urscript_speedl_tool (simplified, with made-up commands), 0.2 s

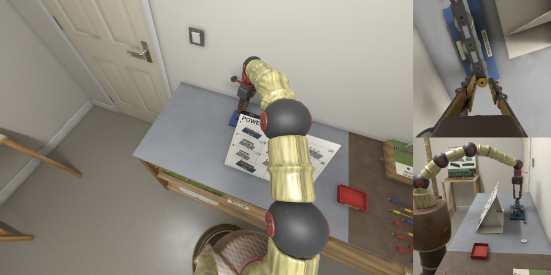R 196 771 624, 0 100 -1, -62 -1 -79, 34. Base. Camera 885, 0 87 49, 100 0 0

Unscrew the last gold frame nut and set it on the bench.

speedl(in_tool([-0.002, 0.000, -0.001, 0.01, 0.03, 1.93]), a=5)
rq_move(225)
set_base([0.000, 0.000, 0.00])
